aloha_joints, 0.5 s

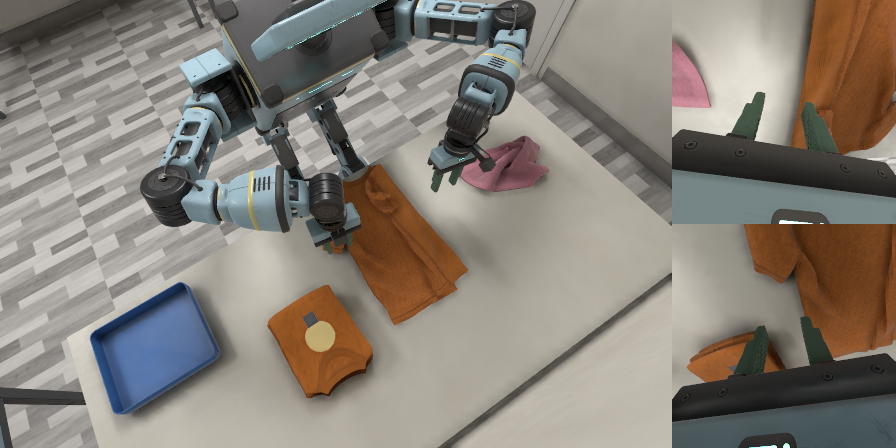R joints 141 40 -101 104 -82 85 -109, 535 -186 126, 10 0 -99, 15 99 2, 40. L joints 135 38 -94 103 98 -79 60, 538 130 121, 11 -17 -98, -10 -98 16, 45. Torso joints 306. Base. Camera 867 -329 999, -40 17 -90, 52 85 -7
[2.364, 0.658, -1.647, 1.796, 1.712, -1.376, 1.043, 0.41, 2.466, 0.700, -1.758, 1.807, -1.429, 1.482, -1.902, 0.36, 0.306, 0.000, 0.000, 0.000]

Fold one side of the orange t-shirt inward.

[2.375, 0.775, -1.623, 1.944, 1.821, -1.463, 0.989, 0.41, 2.425, 0.671, -1.749, 1.639, -1.512, 1.431, -2.100, 0.36, 0.307, 0.000, 0.000, 0.000]
